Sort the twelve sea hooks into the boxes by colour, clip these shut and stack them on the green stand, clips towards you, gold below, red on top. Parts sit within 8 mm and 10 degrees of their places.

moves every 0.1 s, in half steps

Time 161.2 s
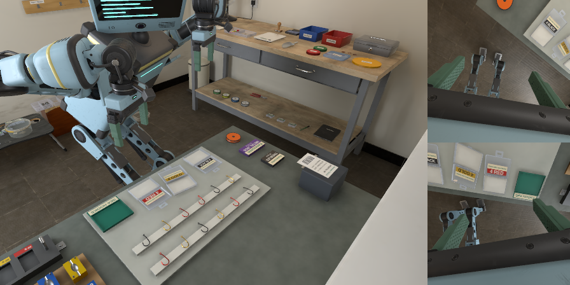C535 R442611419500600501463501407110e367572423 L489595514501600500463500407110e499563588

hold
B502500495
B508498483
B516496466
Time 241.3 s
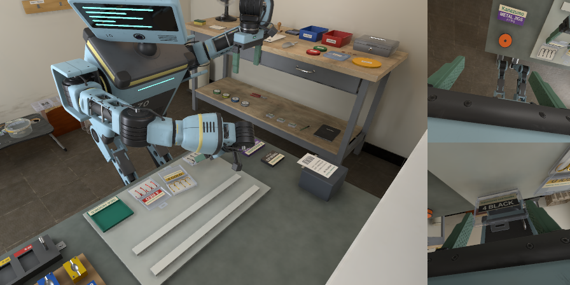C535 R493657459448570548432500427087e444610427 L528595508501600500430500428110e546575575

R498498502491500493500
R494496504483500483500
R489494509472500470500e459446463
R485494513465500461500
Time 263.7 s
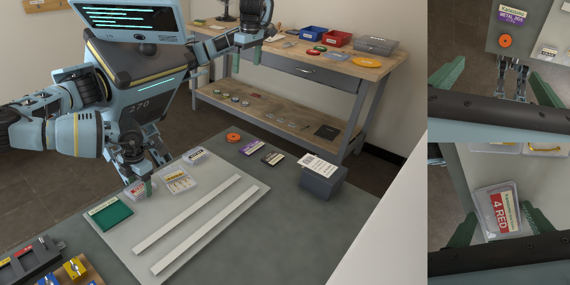C535 R440668422500600500577499437078e366597402 L528595508500600500430500428110e546576575

hold
hold
hold
R500500500500500500512
hold
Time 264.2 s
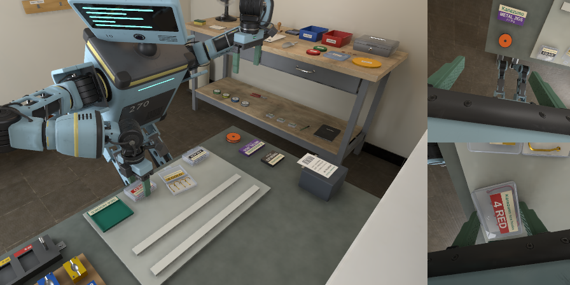C535 R440668422501600500577499437069e366597402 L528595508500600500430500428110e546576575

hold
hold
R500498500
R500482500
R500468500500502500500
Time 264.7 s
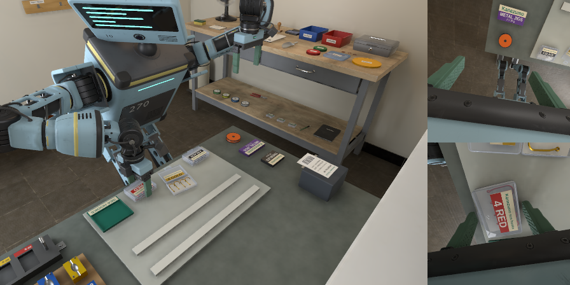C535 R440667422500600500577500437077e366597402 L528595508500600500430500428110e546576575

R504468504502508500500
R511476511504522498521e504482502
R522488524508550493500
R533494536509574489500
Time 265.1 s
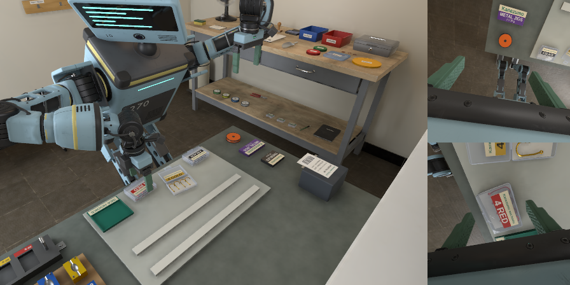C535 R443661425503600502564499423095e367594402 L528595508501600500430500428110e546575575

R539500539509584487500
R539500537507584485500e524492498
R537498535505582484500e528490500
R535498533501580484500e536488499
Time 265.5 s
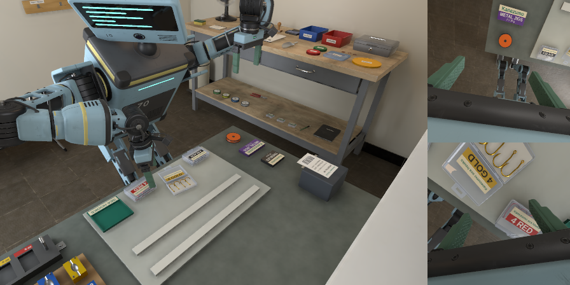C535 R451661433516599500506499400098e372593401 L528595508501600500430500428110e546575575

R535500531499578486500
R532500528497576486500e556504496
R530500526495574486500e566528495
R530500526493574489500e582544496
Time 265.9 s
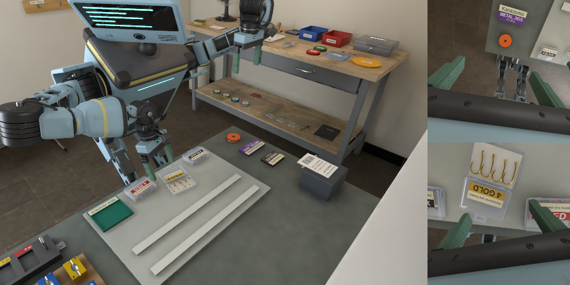C535 R458661440524596485451499413098e385594401 L528595508500600500430500428110e546576575

R528502524493570491500e589532503
R524504520493560491500e581514510
R513504513494538494500
R504504504498516498500
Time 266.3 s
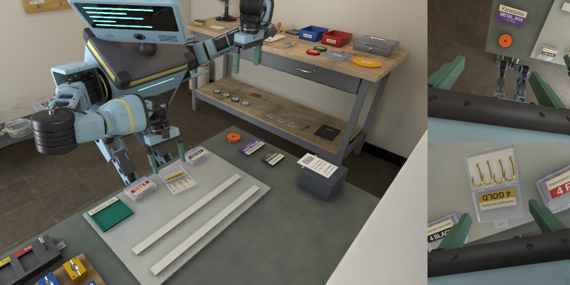C535 R463661444521593471419500441098e401598402 L528595508500600500430500428110e546576575

hold
hold
hold
R500500502
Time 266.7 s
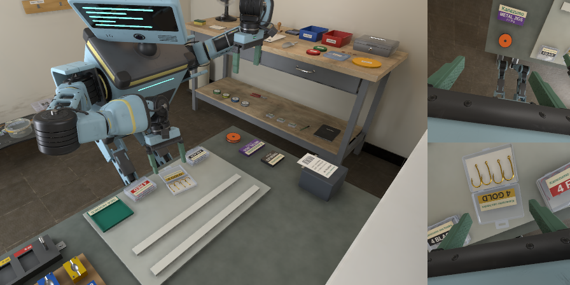C535 R463662444521593471418500443098e402599402 L528595508500600500430500428110e546576575

R500502502
R502512500
R504526500500502500500
R502528500
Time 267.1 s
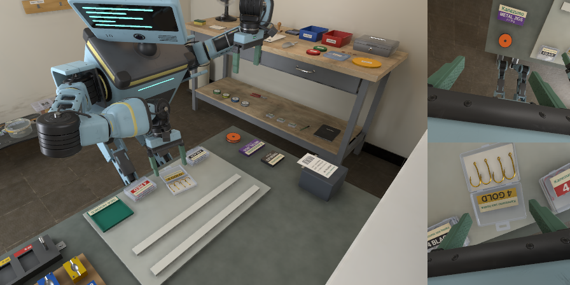C535 R464665444520593471418500443098e403600402 L528595508500600500430500428110e546576575

R500522500
R500512500
R500504500500500500486
hold
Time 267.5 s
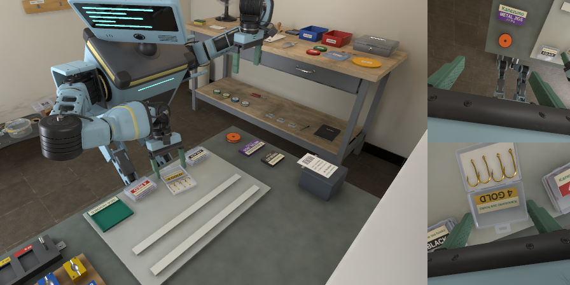C535 R464668444520593470418500443087e403603402 L528595508500600500430500428110e546576575

hold
hold
hold
R500496500508500505495
R500490500519500515500
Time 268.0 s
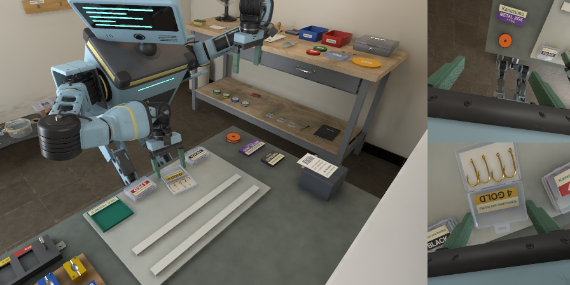C535 R464667444517595475418500443087e402602402 L528595508500600500430500428110e546576575

R502482498538500527500
R504474498555500538500
R506470496568502545500
R507470491570500547500
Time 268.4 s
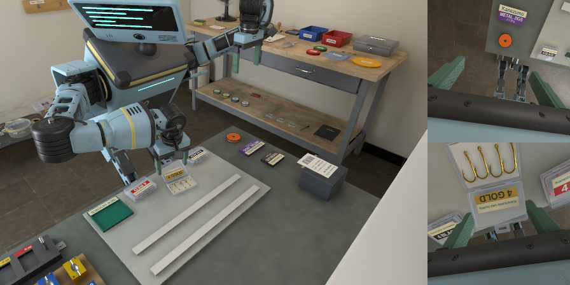C535 R464661443488598517417500444087e400604401 L528595508501600500430500428110e546576575

R509476487568500547500e535526507
R511480485564500543500
R511488487551500534500
R507494491532500522500
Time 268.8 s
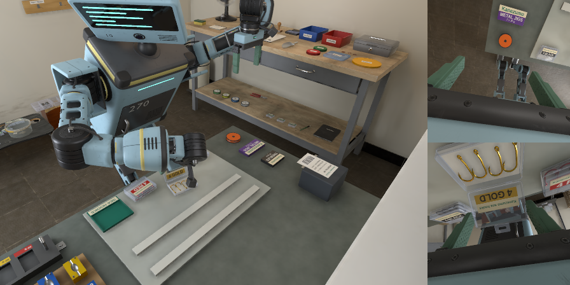C535 R467658441462574555418500443087e409611403 L528595508501600500430500428110e546575575

R502498496515500511500
R500500500504500504510
R500502500500500502509
R500502500498500500500
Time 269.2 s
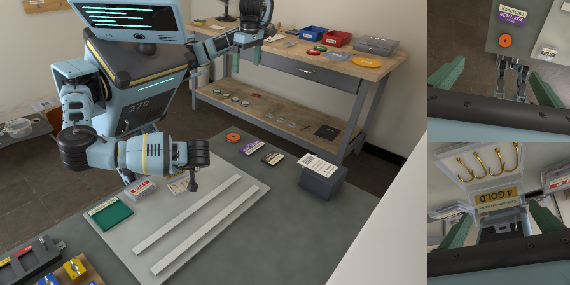C535 R467658440460571558418500443096e411613404 L528595508501600500430500428110e546575575

R498502500485500491500
R498504502470500480500
R498506502449500466500
R500504500432500453500e451444488
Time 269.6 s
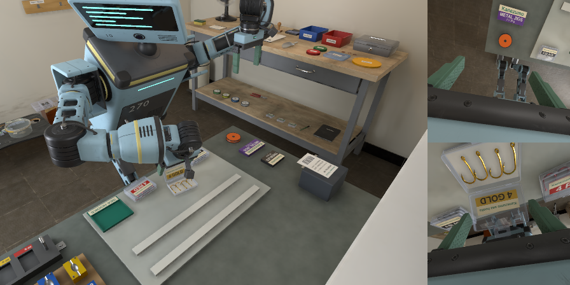C535 R466659441476591534418499443096e406608402 L528595508500600500430500428110e546575575

R500500500422500446500
R500498498417500442500
R500494500426498448500e490448505
R500492500447498462500
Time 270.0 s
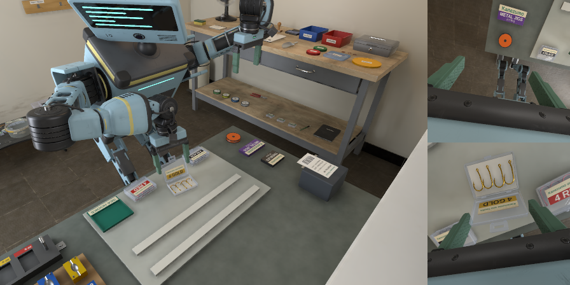C535 R467658440514597479418500443096e399596402 L528595508500600500430500428110e546575575

R502494500470500478500e511476507
hold
R500500500498500498488
hold
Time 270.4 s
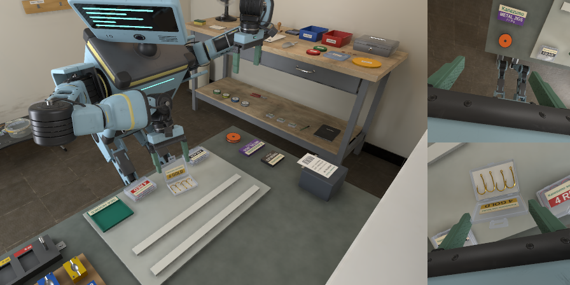C535 R467657440521593471418500443089e400593403 L528595508500600500430500428110e546576575

hold
hold
R502500498504500504500
R504496496515500511495
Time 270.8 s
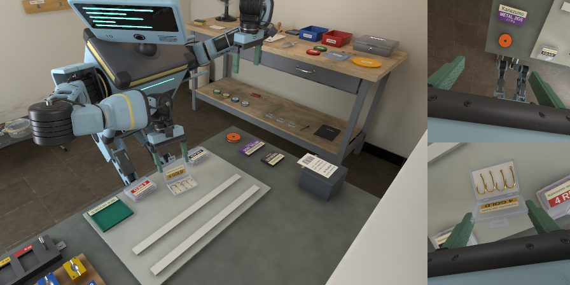C535 R467657440519594473418500443087e400593403 L528595508500600500430500428110e546576575

R507494489532500522500
R513492481549500534500
R516494477559500541500
R516498477562500543500
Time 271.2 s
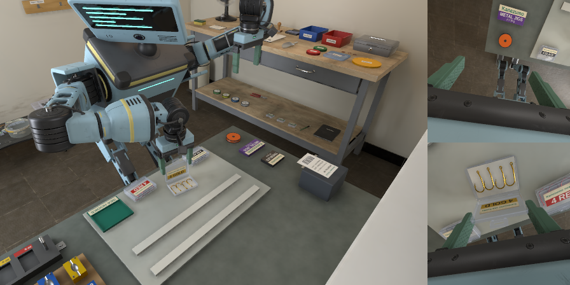C535 R469656436493599511418500443087e400597402 L528595508501600500430500428110e546576575

R516502479561500541500
R514508479559500541500
R513512481553500540500e570542521
R511514485541500531500
